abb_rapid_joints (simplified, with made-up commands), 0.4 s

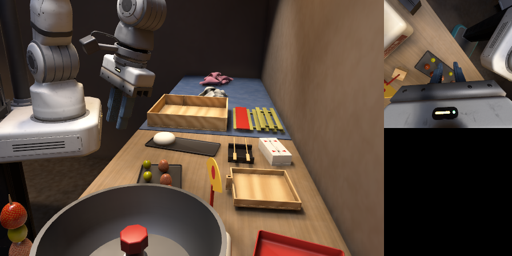R joints 57 13 125 -12 55 -82, 223 -316 215, -26 9 -96, -52 83 21, 26. Torso joints 546. Camera 222 -904 411, 25 90 -35, 97 -26 3
MoveAbsJ [56.7,12.6,125.2,-11.7,55.2,-82.2], v10, fine, tool0;
g_MoveTo 26.1;
Set_torso [545.9];

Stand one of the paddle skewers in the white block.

MoveAbsJ [39.2,18.5,122.2,-16.3,56.7,-75.2], v300, fine, tool0;
